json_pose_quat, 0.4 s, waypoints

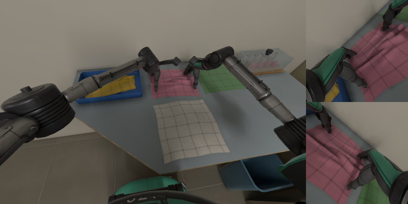R 593 -293 19, -5 7 -100, 99 10 -5, 96, tips 15 -12 123, 21 106 124, 4 107 125, -13 107 122, -28 104 103. L 602 -109 17, -6 -8 -99, -98 19 5, 96, tips 15 12 123, 21 -106 124, 4 -111 124, -12 -107 121, -29 -105 102. Base. Head -9 46. Camera 129 -12 471, 60 -10 -80, -15 -99 2
{"right": {"position": [0.593, -0.293, 0.019], "rotation": [0.045, -0.672, -0.739, -0.009], "gripper": 0.096, "thumb": [0.015, -0.012, 0.123], "index": [0.021, 0.106, 0.124], "middle": [0.004, 0.107, 0.125], "ring": [-0.013, 0.107, 0.122], "little": [-0.028, 0.104, 0.103]}, "left": {"position": [0.602, -0.109, 0.017], "rotation": [0.049, 0.635, -0.771, 0.009], "gripper": 0.096, "thumb": [0.015, 0.012, 0.123], "index": [0.021, -0.106, 0.124], "middle": [0.004, -0.111, 0.124], "ring": [-0.012, -0.107, 0.121], "little": [-0.029, -0.105, 0.102]}, "base": [0.000, 0.000, 0.000], "head": [-0.150, 0.801]}

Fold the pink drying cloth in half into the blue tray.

{"right": {"position": [0.605, -0.293, 0.016], "rotation": [0.047, -0.672, -0.739, -0.007], "thumb": [0.015, -0.011, 0.123], "index": [0.021, 0.105, 0.124], "middle": [0.003, 0.112, 0.125], "little": [-0.028, 0.105, 0.102]}, "left": {"position": [0.617, -0.109, 0.016], "rotation": [0.051, 0.635, -0.771, 0.008], "middle": [0.003, -0.110, 0.125]}, "head": [-0.153, 0.801]}
